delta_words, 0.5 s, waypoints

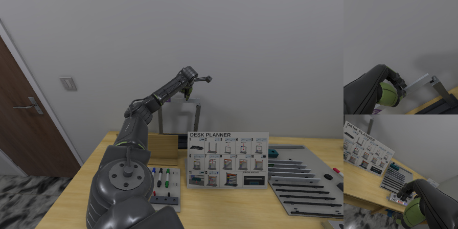R 504 252 -13, 0 100 0, 27 0 96, 36, tips 15 21 124, 24 72 125, 6 73 125, -10 40 66, -22 39 60. L 96 320 720, -1 99 17, -1 17 -99, 0, tips 15 -41 123, 24 -53 125, 6 -54 124, -10 -43 56, -22 -42 51. Base. Head 61 31. Camera 678, 0 52 85, 100 0 0

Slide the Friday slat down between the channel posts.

R right 1 near 1 close 1t500500500i500500500m500500500r500500500l500500500 L left 1 down 3 tipaway 5t508454468i493526484m498525482r500500500l500500500 B500500500 E499500
